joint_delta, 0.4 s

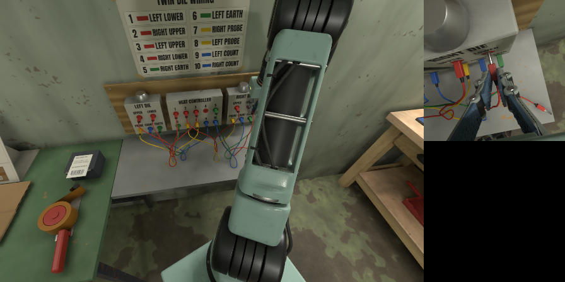R joints 48 34 3 94 10 36 -31, 481 -403 214, 29 -10 -95, -36 -93 -1, 12. Torso joints 413. Camera -12 96 748, 58 -34 -74, -50 -87 0

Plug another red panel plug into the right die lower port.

R485529494451494518516488
